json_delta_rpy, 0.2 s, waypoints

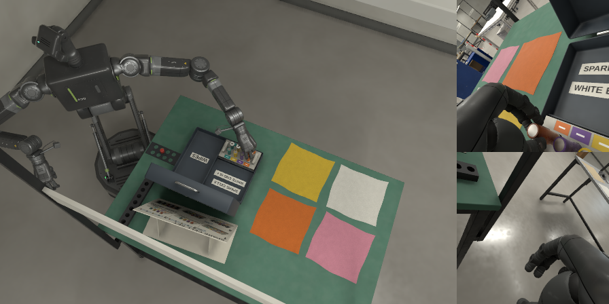R 371 -268 933, 0 0 -100, 100 0 0, 36, tips 15 21 124, 23 72 126, 6 73 126, -10 40 66, -22 39 59. L 498 653 903, 10 13 -99, -98 -14 -12, 13, tips 16 -33 125, 24 -61 125, 6 -61 126, -10 -43 56, -22 -42 51. Base. Camera 1252 339 2564, -43 12 -90, 30 95 -1

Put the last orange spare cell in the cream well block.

{"right": {"position": {"x": 0.1, "y": 0.1, "z": 0.0}, "rotation": {"roll": 0.1, "pitch": 0.0, "yaw": 0.0}, "thumb": {"thumb_x": 0.1, "thumb_y": 0.0, "thumb_z": 0.0}, "index": {"index_x": -0.1, "index_y": 0.8, "index_z": 0.0}, "ring": {"ring_x": 0.0, "ring_y": 0.0, "ring_z": 0.1}, "little": {"little_x": 0.1, "little_y": -0.3, "little_z": 0.1}}, "left": {"position": {"x": -0.1, "y": 0.4, "z": -0.5}, "grip": 0.00, "thumb": {"thumb_x": 1.6, "thumb_y": -15.0, "thumb_z": -5.0}, "index": {"index_x": -1.4, "index_y": 6.8, "index_z": -2.0}, "middle": {"middle_x": 0.0, "middle_y": 8.8, "middle_z": -3.8}, "ring": {"ring_x": -0.1, "ring_y": -0.2, "ring_z": -0.1}, "little": {"little_x": 0.6, "little_y": 0.5, "little_z": 0.4}}, "base": {"forward": 0.0, "left": 0.1, "turn_left": 0.0}}
